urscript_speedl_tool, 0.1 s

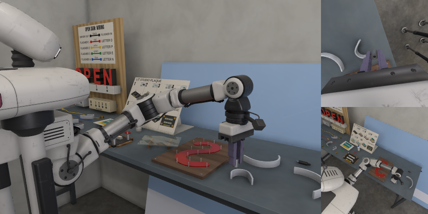R 221 319 711, 0 100 0, -79 0 -61, 18. Base. Camera 406, 0 21 98, 100 2 0

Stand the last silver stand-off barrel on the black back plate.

speedl(in_tool([-0.193, -0.121, -0.018, 0.00, 0.00, 0.00]), a=5)
rq_move(255)
set_base([0.000, 0.000, 0.00])
